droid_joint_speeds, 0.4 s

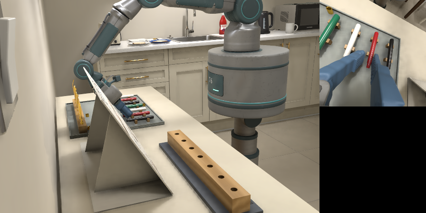R joints 2 74 66 5 78 -8, 552 5 33, -62 11 -78, 0 99 14, 22. Torso joints 275. Base. Camera 785 1216 444, -28 -91 -30, -95 30 -4

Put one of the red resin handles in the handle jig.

[0.00, 0.02, -0.01, 0.00, 0.00, 0.00, 1.00, 0.000, 0.000, 0.000, 0.000]
